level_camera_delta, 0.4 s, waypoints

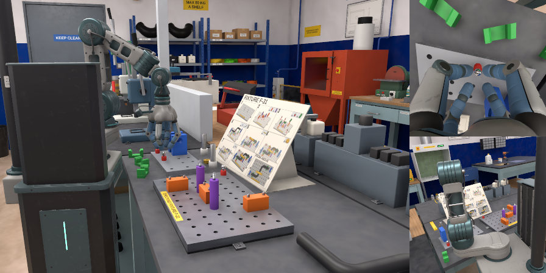R -163 317 1281, -1 100 0, 21 0 98, 32, tips 0 -25 157, 25 0 157, 0 25 158, -25 0 158. Base. Camera 401, 0 22 98, 100 1 0

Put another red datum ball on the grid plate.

R500545500500500500501t500500500i500500501m500500500r500500500 B500500500
